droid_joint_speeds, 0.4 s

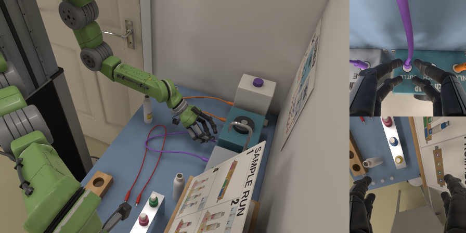R joints 27 13 60 44 117 155 101, 539 -417 276, 5 3 -100, 97 -22 4, 126, tips 18 -74 147, 18 74 147, -18 74 147, -18 -74 147. L joints -4 -18 21 86 4 -42 -70, 573 180 69, 79 2 -62, -2 100 0, 18, tips 19 17 147, 18 -17 146, -18 -17 146, -18 16 146. Torso joints 811. Base. Camera 710 -512 867, -27 65 -71, 91 41 3

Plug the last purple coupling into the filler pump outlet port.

[0.00, 0.00, 0.00, 0.00, 0.00, 0.00, 0.00, 0.00, 0.000, 0.000, 0.000, 0.000, 0.000, 0.000, 0.000, 0.000, 0.000, 0.000, 0.000, 0.000, 0.00, 0.00, 0.00, 0.00, 0.00, 0.00, 0.00, 0.93, 0.000, -0.012, 0.000, 0.000, 0.010, 0.000, 0.000, 0.014, 0.000, 0.000, -0.010, 0.000, 0.000, 0.000, 0.000, 0.000]
